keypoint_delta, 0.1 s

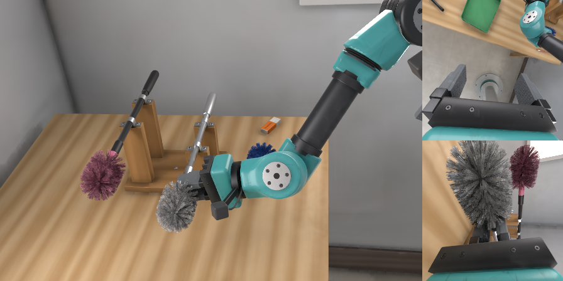R -115 660 767, -96 22 18, -21 -98 4, 15. L 259 431 559, -44 90 9, 6 -7 100, 94. Camera 1575, -6 59 81, 100 10 0

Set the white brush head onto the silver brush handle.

R501504501493475502501504500 L500500500
